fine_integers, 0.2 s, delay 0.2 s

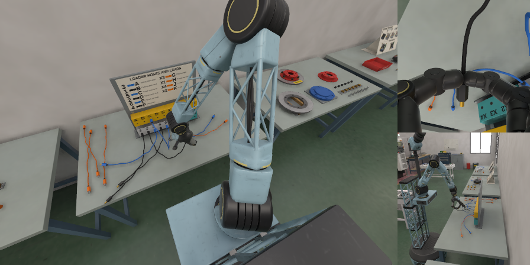R 540 21 137, 21 -19 -96, 77 64 5, 0, tips 0 -13 157, 30 101 173, 0 9 160, -30 102 173. Base. Camera 9 173 914, 57 -26 -78, -41 -91 0
54004,2054,13714,12245,25872,-1109,0,0,-1289,15749,3034,10107,17320,0,925,16008,-3034,10162,17317,0,0,0

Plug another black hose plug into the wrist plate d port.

57700,9112,18319,5903,27983,42,0,0,-598,15355,3034,11017,16819,0,-268,15313,-3034,11022,16815,18,0,-1
